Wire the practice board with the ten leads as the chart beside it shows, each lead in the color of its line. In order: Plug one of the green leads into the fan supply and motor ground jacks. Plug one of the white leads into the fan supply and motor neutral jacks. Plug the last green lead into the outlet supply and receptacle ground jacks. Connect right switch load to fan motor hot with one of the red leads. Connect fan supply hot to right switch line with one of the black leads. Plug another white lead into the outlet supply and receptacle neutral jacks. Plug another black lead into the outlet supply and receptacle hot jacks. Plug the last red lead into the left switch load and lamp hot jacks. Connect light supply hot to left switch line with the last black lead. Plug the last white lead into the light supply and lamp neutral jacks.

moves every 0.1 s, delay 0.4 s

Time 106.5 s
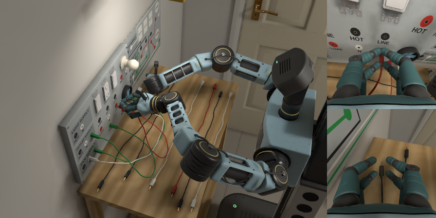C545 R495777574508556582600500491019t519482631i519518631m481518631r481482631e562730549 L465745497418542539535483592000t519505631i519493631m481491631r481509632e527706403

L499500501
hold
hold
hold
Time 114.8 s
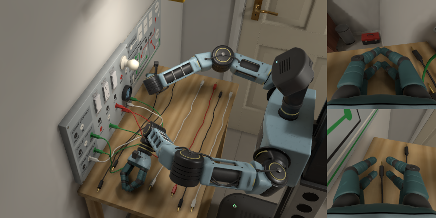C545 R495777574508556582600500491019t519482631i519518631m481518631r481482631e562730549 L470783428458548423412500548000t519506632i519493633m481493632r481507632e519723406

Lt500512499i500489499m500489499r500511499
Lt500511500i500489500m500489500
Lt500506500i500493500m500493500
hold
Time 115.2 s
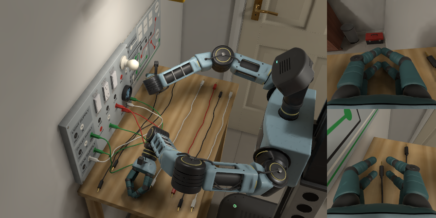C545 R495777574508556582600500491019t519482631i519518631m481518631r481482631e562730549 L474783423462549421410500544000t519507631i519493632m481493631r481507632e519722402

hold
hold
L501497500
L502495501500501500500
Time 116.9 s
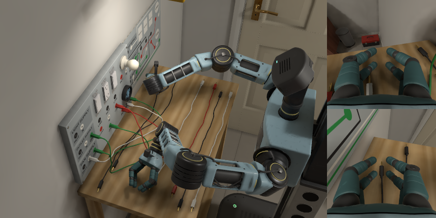C545 R495777574508556582600500491019t519482631i519518631m481518631r481482631e562730549 L477780430452545425416500554020t519518631i519482631m481482631r481518631e519720405

L477498501501503500500
L470498503501504500500
L464498504501505499500
L460498505501505499500
L458498506501505499500
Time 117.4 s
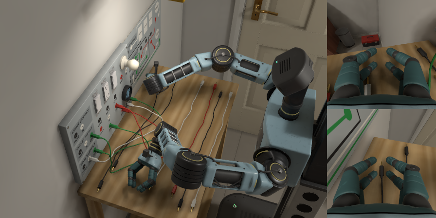C545 R495777574508556582600500491019t519482631i519518631m481518631r481482631e562730549 L474780430452545425416500554020t519518631i519482631m481482631r481518631e519720406

L458498508501505500500
L460498509501505500500
L464498509501505500500
L469498509501505500500
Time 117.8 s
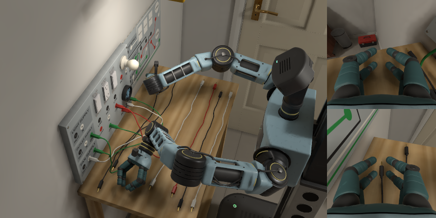C545 R495777574508556582600500491019t519482631i519518631m481518631r481482631e562730549 L461780431449547428418501558020t519518631i519482631m481482631r481518631e519721408

L474498508
L483499506501503500500
hold
hold
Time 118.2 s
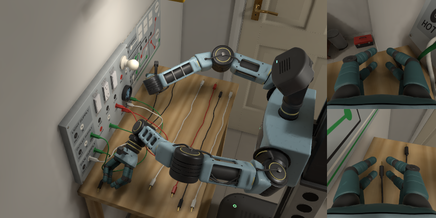C545 R495777574508556582600500491019t519482631i519518631m481518631r481482631e562730549 L451779434447548430421501561020t519518631i519482631m481482631r481518631e518724413

hold
hold
hold
L497498500499502501500t500502500i500498500m500498500r500502500
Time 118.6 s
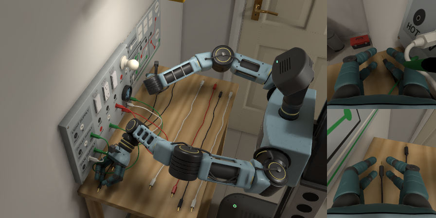C545 R495777574508556582600500491019t519482631i519518631m481518631r481482631e562730549 L445780436444548432423500564020t519518631i519482631m481482631r481518631e518725415

L493499501496506503500e498508498
L490500502495508504500t500503500i500498500m500498500r500502500
L490501502495507504500
L492504501
L496507500498502501500t500496500i500505500m500505500r500495500
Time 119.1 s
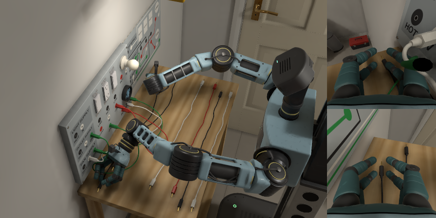C545 R495777574508556582600500491019t519482631i519518631m481518631r481482631e562730549 L445779436442547433424500565021t519519631i519482631m481482631r481518631e518725415

L498509500t500495500
L499509500t500495500i500505500e498511502
L500506500t500495500i500505500m500505500r500495500
Lt500495500i500505500m500505500r500495500
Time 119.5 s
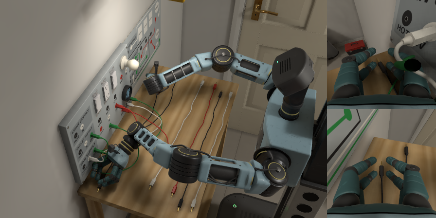C545 R495777573508556582600500491019t519482631i519518631m481518631r481482631e562730549 L442780437435541436430500571025t519521631i519480631m481480631r481520631e517727414

Lt500495500i500505500m500505500
Lt500495500i500505500m500499500r500495500
Lt500495500i500505500r500501500
L501500499t500495500i500505500r500500499
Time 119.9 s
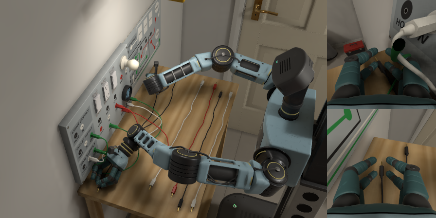C545 R495777574508556582600500491019t519482631i519518631m481518631r481482631e562730549 L441783437435540436430500571010t519513631i519487631m481487631r481513631e517729414

L504500496500499500500t500495500i500505500r500501500
L507500493501497500500t500495500i500505500e499505494
L512499489501495500500t500494500i500506500
L515499485501494499500t500497499i500504498m500501499r500498499
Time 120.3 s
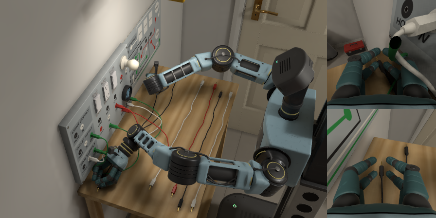C545 R495777574508556582600500491019t519482631i519518631m481518631r481482631e562730549 L441783437435540436430500571000t519508631i519492631m481486631r481512631e517729414

L516499485501494499500t500494497i500510496m500508498r500492497
L514499486501494499500r500491497
L510499490t500499498i500505497m500504499r500495498
Lt500507499i500496498m500497500r500502500
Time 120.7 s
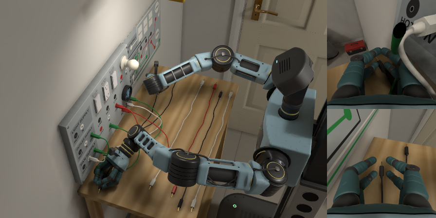C545 R495777574508556582600500491019t519482631i519518631m481518631r481482631e562730549 L443783435437541434428500569000t519505632i519493633m481486631r481514632e517730411

Lt500512499i500489498m500494500r500507500
Lt500511500m500494501
Li500491500r500506500
Lr500503500
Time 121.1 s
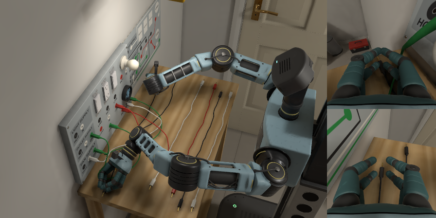C545 R495777574508556582600500491019t519482631i519518631m481518631r481482631e562730549 L447783431441542431424500565000t519507631i519493632m481488631r481512631e517729408

Lm500499500
hold
L501497500
L502494501
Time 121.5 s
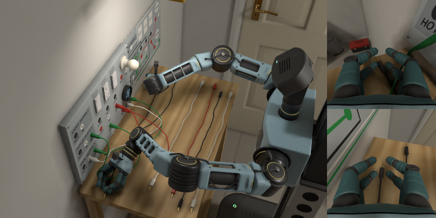C545 R495777574508556582600500491019t519482631i519518631m481518631r481482631e562730549 L447783430441542431424500565019t519517631i519483631m481483631r481518631e517729408

L504491505501497499500
L506490510501493499500
L507492515502491498500
L508495517502491498500
L506497513
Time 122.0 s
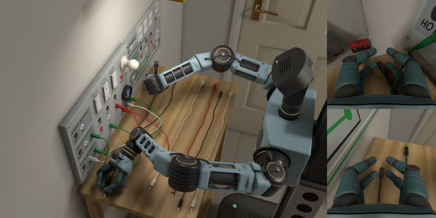C545 R495777574508556582600500491019t519482631i519518631m481518631r481482631e562730549 L447782430441542431424500565020t519518631i519482631m481482631r481518631e517729408

hold
hold
hold
hold
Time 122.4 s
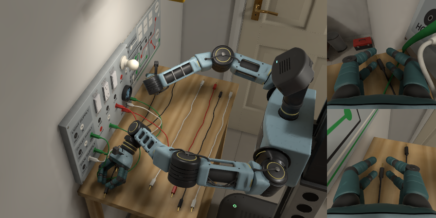C545 R495777574508556582600500491019t519482631i519518631m481518631r481482631e562730549 L449780435449545427418500557020t519518631i519482631m481482631r481518631e517730414

hold
R501502497505501500500 L500500501499497501500
R500505494509502499500t500501500i500499500m500499500r500501500 L499501502498494502500t500499500i500501500m500501500
R499508493512503499500t500504499i500494498m500495499r500506498 L499503502497493502500t500496499i500506499m500507498r500495499
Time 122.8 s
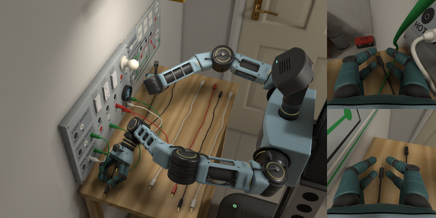C545 R495777574508556582600500491019t519482631i519518631m481518631r481482631e562730549 L450780436450545426417500556020t519518631i519482631m481482631r481518631e517730415

R499511492512503499500t500503500i500498500m500497500r500503500 L499505502497493502500t500499500i500500501m500501500r500501500
R500512493510502499500t500504499i500495499m500496499r500505499 L499506502497494502500i500500501r500499500
R500513494508501499500t500499500i500501500m500501500r500499500 L500506502498495502500i500499501
R501513496t500499500i500501500m500500501r500499500 L501507501
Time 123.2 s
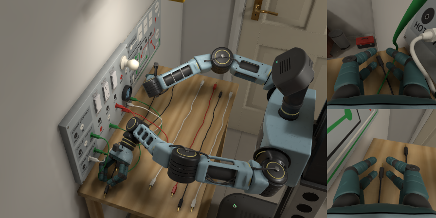C545 R494778572510549587599500489015t519484631i519515631m481516631r481484631e561732546 L449780436453543423414500552016t519516631i519484631m481485631r481517631e517731418

R501511498t500504501i500496501m500497501r500504501 L501507501t500495500i500506500m500505500r500496501
R501509499t500504501i500496501r500504501 L501507500
R502507500t500505500i500496500m500495500 L501506500t500495500i500506499r500496500
Rt500506500i500494500m500494500r500505500 L501504500t500495500i500506500m500505500r500495500
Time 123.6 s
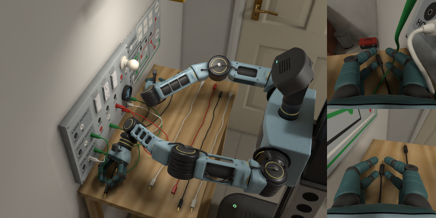C545 R494782571512542590599500487014t519485631i519514631m481515631r481486630e558737541 L449782437457541420412500547017t519516631i519483632m481484631r481517631e517735423

R501505501500500500500t500506500i500494500r500506500 L501503500t500495500i500506500m500505500r500494500
Rt500506500m500494499r500507499 Lt500495500i500505500m500505500
Ri500496500m500493499r500508499 Lt500495500i500506500m500505500r500493499
Rt500503498i500495498m500493497r500507497 Lt500495500i500506500m500505500r500492499
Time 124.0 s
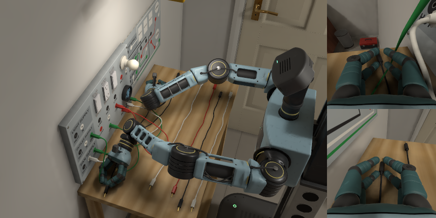C545 R494783570512541591599500487004t519490631i519510631m481512632r481488632e558739540 L449784437457541419412499547005t519511631i519490631m481489631r481515632e517736424

R501505501t500503498i500494497m500492497r500508497 Lt500494500i500507500m500506500r500492499
Rt500505498i500492497m500490497r500509497 Lt500497499i500505498m500503499r500494498
R501504501i500493497m500491497r500508497 L500501499t500492497i500511495m500509496r500488495
R500501501t500506498i500492497m500489496r500510496 L500499499t500491496i500513494m500510496r500487495
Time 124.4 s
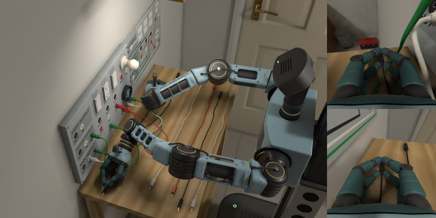C545 R494783570512540591599500487000t519494632i519507632m481511632r481490632e558739539 L449784437457541420412499547000t519506632i519493633m481493632r481513633e517736424

R500498501 L500495500i500512495m500510496
R500493500m500490496 L501491501
R501488499 L501486501
R502483498 L502482502
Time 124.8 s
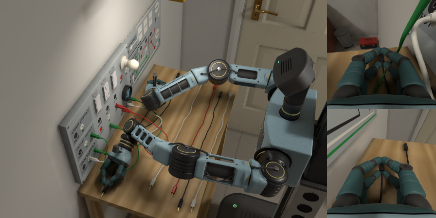C545 R494783570512540591599500487000t519494632i519506632m481510632r481491632e558739539 L449784437457541420412499547000t519505632i519494633m481494632r481512633e517736424

R502481497 L503481502
R502486498 L502485502
hold
R502496499
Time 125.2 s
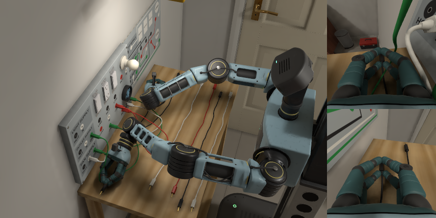C545 R493781570512541591599500487000t519495632i519507632m481510632r481492632e558737540 L449781437457541420412500547000t519505632i519494633m481494632r481511633e517734423

L501498499500499500500
hold
L502499499
hold
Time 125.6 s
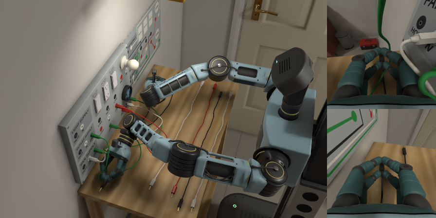C545 R493778570512541591599500487000t519495632i519507632m481510632r481492632e558735540 L449777438457540419412500547000t519505632i519494633m481494632r481511633e517732423

hold
hold
R502500499
hold
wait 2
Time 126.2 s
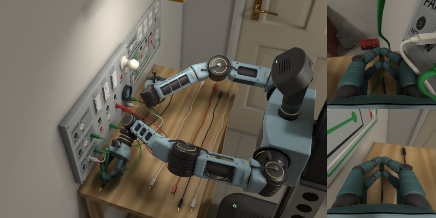C545 R494778569512541591599500487000t519495632i519507632m481510632r481492632e558735540 L449777438457540419412500547000t519505632i519494633m481494632r481511633e517733424

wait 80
R513494494 L514494496
R527489488 L528489492
R542482481e514469526 L545482487
R554478476e519458524 L557478485501500500500e506466465
R561475473499499501500e523448517 L564475483501502500500e512456466
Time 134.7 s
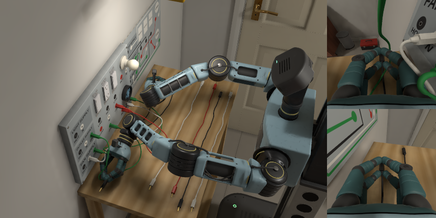C545 R494777569512541591599500487000t519495632i519507632m481510632r481492632e559734541 L449777437457540419412500547000t519505632i519494633m481494632r481511633e517732423

R564474473498497501500e528441510 L567475481502504499500e518449468
R561476475495491501500e534439508 L563477481504509498500e524448464
R554478478493486501500e538445511 L556480481506514497500e527456459
R537482481491482502500e536459514 L540485485508519496500e525469456
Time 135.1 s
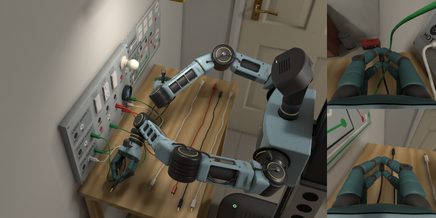C545 R510771561509541591599501489000t519495632i519507632m481510632r481492632e564722549 L466771433455541420413499549000t519505632i519494633m481494632r481511633e518723412

R520486483491479502500 L523490490508522496500
R503487481491478502500 L508494494508523495500
R492487479491477502500 L499496497508524496500e516506453
R485485475491476501500 L494496498508524496500
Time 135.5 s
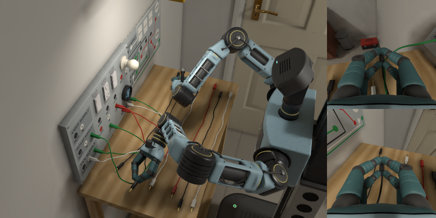C545 R525765554494547588600503505000t519495632i519507632m481510632r481492632e575705552 L482765428444546431422497562000t519505632i519494633m481494632r481511633e526708399

R480483472492476501500 L491496499507524497500
R476482469493476501500 L488496499506525497500e516525453
R472481466494476501500 L485496500506525498500e515535452
R469480464495475501500e499501500 L482495500506526498500e516543453
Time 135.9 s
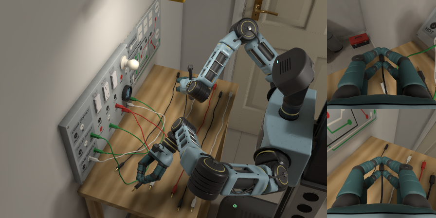C545 R522761547472555579595506529000t519495632i519507632m481510632r481492632e582700556 L481764427431555452440495580000t519505632i519494633m481494632r481511633e531708384

R466478461496475502500 L480495499505525499500e517545458
R464477459498475502500 L478494499505525500500e519542463
R462475458499475503500 L476493499504525500500
R461474455501475503500 L475492500504526501500
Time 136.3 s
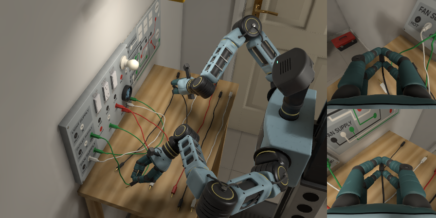C545 R514756538456559567587509549000t519495632i519507632m481510632r481492632e584698557 L477763428424559472460491591000t519505632i519494633m481494632r481511633e536717370

R459473453502476504500 L473492500503526502500
R458472451504476505500 L472491501503526504500
R458471451505477507500 L471490501503526506500
R459471453507478509500 L471490502503525508500
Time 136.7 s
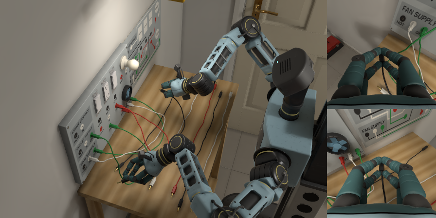C545 R501749525439559552571511570000t519495632i519507632m481510632r481492632e581698554 L469762428421561496485487598000t519505632i519494633m481494632r481511633e542728359

R460472456507480511500 L471489502504523509500
R462475462507483512500 L470490502504520511500
R464479469506487511500 L469491503505517512500
R466486480 L470495504504512510500
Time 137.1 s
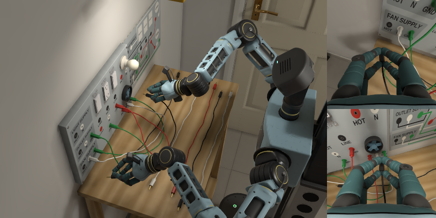C545 R487740509425553539551510585000t519495632i519507632m481510632r481492632e577699547 L460759429420557520513484598000t519505632i519494633m481494632r481511633e547734355

R470492491 L472499506
R479497498 L481500506
hold
R497500501500499501500 L497499502
